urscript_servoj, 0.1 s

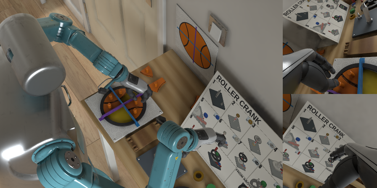R joints 41 28 -9 126 30 -115 26, 476 -263 235, 0 0 -100, 100 0 0, 96, tips 15 -12 123, 21 106 124, 4 106 125. L joints 39 38 -62 127 22 -74 40, 396 82 56, 3 0 -100, -85 53 -3, 14, tips 15 -33 125, 21 -62 126, 4 -62 125. Torso joints 331. Camera 130 -782 1576, 16 49 -86, 93 -37 -4
servoj([0.7163, 0.4905, -0.1615, 2.1972, 0.5313, -2.0106, 0.4464]) # right
rq_move(0) # right
set_thumb([0.015, -0.012, 0.123]) # right
set_index([0.021, 0.106, 0.124]) # right
set_middle([0.004, 0.106, 0.125]) # right
servoj([0.6757, 0.6642, -1.0884, 2.2109, 0.3880, -1.2873, 0.7064]) # left
rq_move(217) # left
set_thumb([0.015, -0.033, 0.125]) # left
set_index([0.021, -0.062, 0.126]) # left
set_middle([0.004, -0.062, 0.125]) # left
set_torso([0.331])

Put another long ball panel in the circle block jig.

servoj([0.7521, 0.5414, -1.0638, 2.0414, 0.4164, -1.3166, 0.7006]) # left
rq_move(216) # left
set_thumb([0.016, -0.032, 0.125]) # left
set_index([0.021, -0.061, 0.126]) # left
